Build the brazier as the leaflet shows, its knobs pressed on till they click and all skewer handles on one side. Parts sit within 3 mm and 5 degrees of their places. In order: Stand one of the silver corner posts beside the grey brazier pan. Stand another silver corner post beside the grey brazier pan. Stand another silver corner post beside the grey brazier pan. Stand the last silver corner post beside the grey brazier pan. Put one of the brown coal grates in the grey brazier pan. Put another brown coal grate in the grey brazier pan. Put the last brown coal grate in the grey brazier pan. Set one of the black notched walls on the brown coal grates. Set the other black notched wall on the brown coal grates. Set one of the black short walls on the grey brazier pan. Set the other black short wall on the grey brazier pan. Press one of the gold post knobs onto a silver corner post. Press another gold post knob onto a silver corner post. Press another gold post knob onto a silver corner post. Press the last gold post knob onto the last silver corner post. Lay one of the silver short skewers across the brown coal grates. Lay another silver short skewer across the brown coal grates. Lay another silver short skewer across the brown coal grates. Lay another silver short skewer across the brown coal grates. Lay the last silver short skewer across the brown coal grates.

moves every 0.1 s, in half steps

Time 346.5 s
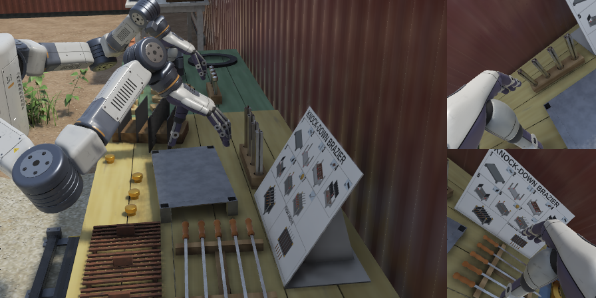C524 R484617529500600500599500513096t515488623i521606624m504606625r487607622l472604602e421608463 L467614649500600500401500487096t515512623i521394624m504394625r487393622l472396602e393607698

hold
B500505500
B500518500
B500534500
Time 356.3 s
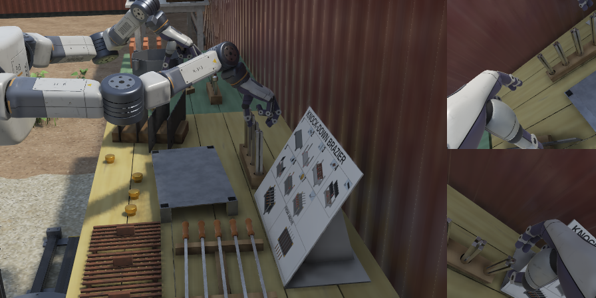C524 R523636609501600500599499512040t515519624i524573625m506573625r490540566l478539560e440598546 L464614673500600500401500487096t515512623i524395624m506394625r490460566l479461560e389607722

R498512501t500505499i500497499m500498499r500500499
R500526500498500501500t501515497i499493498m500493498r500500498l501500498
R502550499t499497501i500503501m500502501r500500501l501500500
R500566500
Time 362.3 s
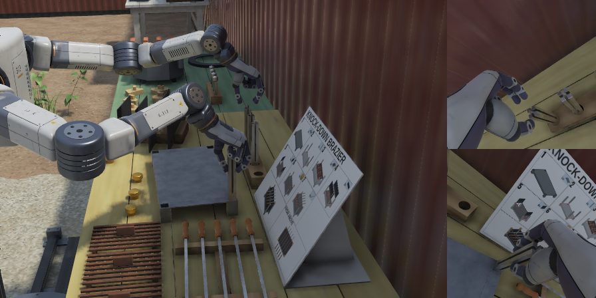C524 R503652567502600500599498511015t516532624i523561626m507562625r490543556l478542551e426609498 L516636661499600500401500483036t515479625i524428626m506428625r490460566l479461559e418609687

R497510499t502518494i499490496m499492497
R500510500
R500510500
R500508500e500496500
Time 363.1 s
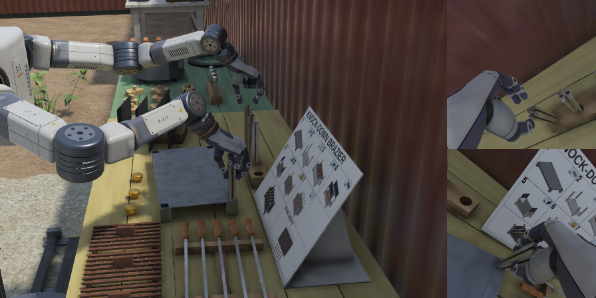C524 R503657567502600500599498511015t516532624i524561625m506562625r490543556l478542551e426611498 L516637661499600501401500483036t515479625i524428626m506428625r490460566l479461559e417609687

hold
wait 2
R500496500t501516495i498492497 L500510500
Rt500507498i499496499m500497499 L500526500500502500500
Rt500499500i500501500m500501500 L499548498499506498500
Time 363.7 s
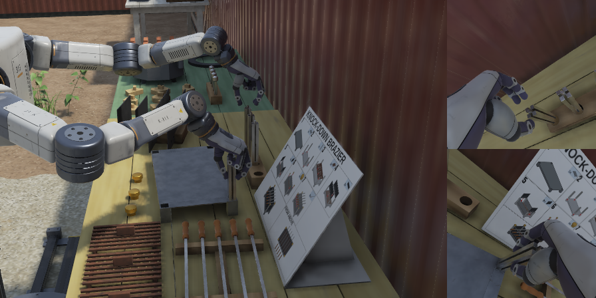C524 R503657567502600500599498511015t515532624i524561625m506562625r490543556l478542551e426611498 L516638661499600500401500483036t515479625i524428626m506428625r490460566l479461559e417610687

Rt500497500i500503500m500503500 L499564498499510498500
Rt500496500i500504500m500504500 L500570500e490528506
Rt500491500i500511500m500510500r500499502l500499502 L500562500t500494500i500505500m500505500
Ri500509500m500508500r500498506l500499503 L500546500
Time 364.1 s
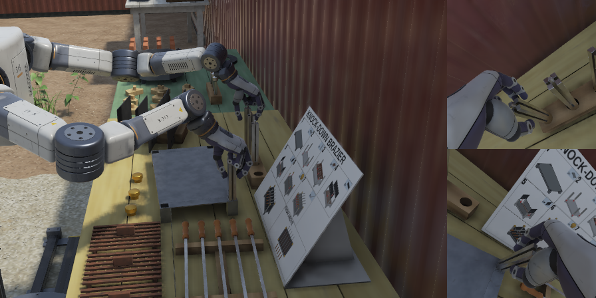C524 R503656567503600500599497511026t515526624i524566626m506567625r490543556l478541552e426611498 L516652661500600500401500488034t515478625i524429626m506428625r490460566l479461559e415616688

Rt500495500m500505500r500499505 L501530497i500506500m500505500
Rr500499503l501499505 Lt500495500i500506500m500505500
Rr500500502l501499504 L500504500t500496500i500506500m500505500
Rr500500502l500500503 Lt500496500i500506500m501505500
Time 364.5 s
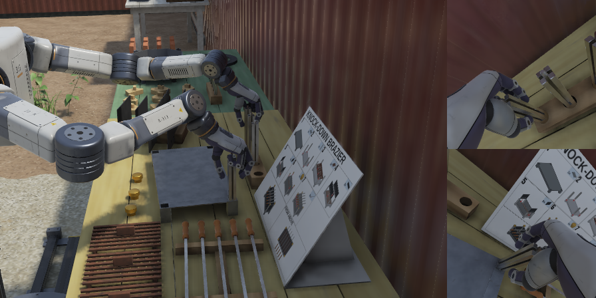C524 R503656567503600500599497511036t515521624i524572625m506572625r490541561l478540557e426611498 L516656661500600500401500488020t515471625i524436626m506435626r490460566l479461559e415618688

Rr500500502l500500502 Lt500496500i500506500m501505500
Rr500500502 Lt499500500i500501500m500506500
Rr500500502 Lt500495499i499503499m500502499
Rr500500502 Lt501487496i499506498m499504497r500499498l500500498
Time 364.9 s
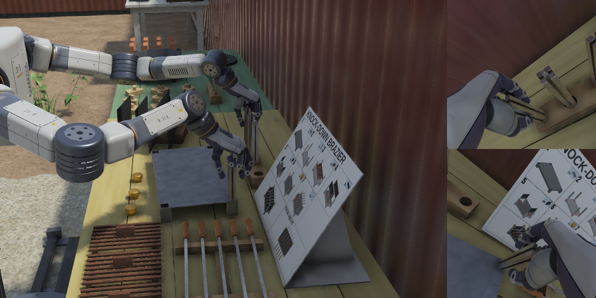C524 R503656567503600500599497511036t515521624i524572625m506572625r490541564l478540559e426611498 L516656661500600500401500488017t515471625i524439626m506439626r490460566l479461559e415618688

Rl501499501 Lt502480493i499509497m499506496r500500497
Lt502480493m499508496l501500497
Rr500499501 Lt502481494i498511497r500500497
R500498500 L500498500i498511496m500509496r500500497l501499497
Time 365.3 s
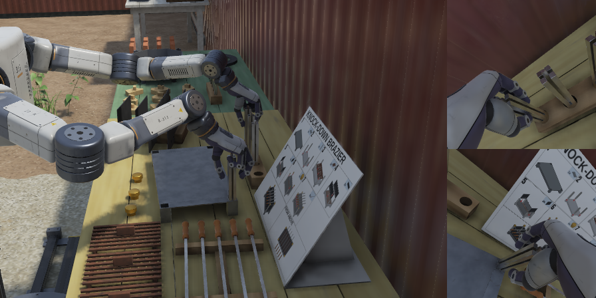C524 R503656567503600500599498511036t515521624i524572625m506572625r490541565l479539560e426611498 L516656661500600500401500488015t515468624i524439626m506439625r490460563l479461557e415618688

R500488500 L500490500
R500476500 L500478500r500500497l500500498
R500454500 L499458498m500508497l500500498
R497436499 L496446498
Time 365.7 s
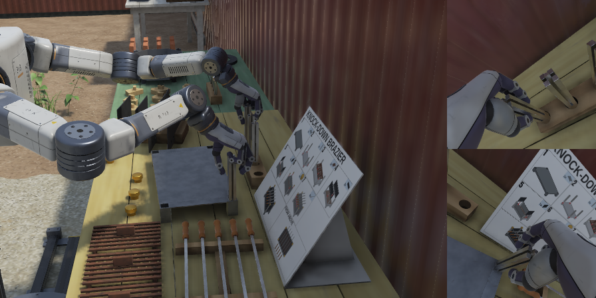C524 R503652567502600500599498511036t515521624i524572625m506572625r490540566l479539560e426609498 L516653661500600500401500488015t515469624i524440626m506439625r490460560l479460554e415616688

R496426498 L489446497r500499498l500499498
R494432494498498501500 L475460494502498499500
R481440483499492503500 L452476489503498498500
R464448470501486502500e475474457 L429486486505496497500r500499498l500499499
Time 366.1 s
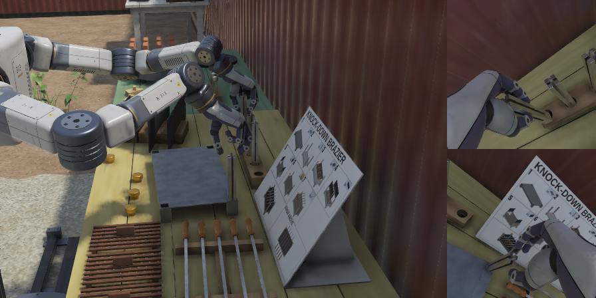C524 R501637566502600500599498513036t515521624i524572625m506572625r490540566l479539560e426603496 L511645660501600501401501487015t515469624i524440626m507439625r490459558l479459552e413615692

R447452453500480500500e459474438 L408490482505494497500
R433452442500476500500 L401488477505494497500
R429454438501472502500 L406492479505494497500r499498499
R431454438501472502500 L424496482505496497500e473508530
